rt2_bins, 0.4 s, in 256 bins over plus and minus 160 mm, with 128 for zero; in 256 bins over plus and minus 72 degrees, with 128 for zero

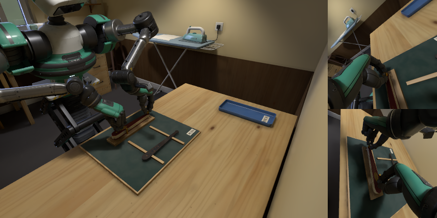R 470 -64 70, 0 0 -100, 64 77 0, 0, tips 15 41 124, 24 50 125, 7 50 126, -10 41 61, -22 40 55. L 471 107 66, 0 2 -100, 14 -99 -2, 10, tips 16 -34 124, 24 -59 126, 7 -58 125, -10 -43 57, -22 -42 52. Base. Camera 981 -398 508, -54 66 -52, 78 63 -1

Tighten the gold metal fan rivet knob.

0 128 128 128 128 128 128 255 128 128 128 128 128 128 128 128 128 128 128 128 128 128 128 128 128 128 128 128 80 255 127 130 129 129 126 128 128 127 129 128 129 130 128 129 130 128 128 128
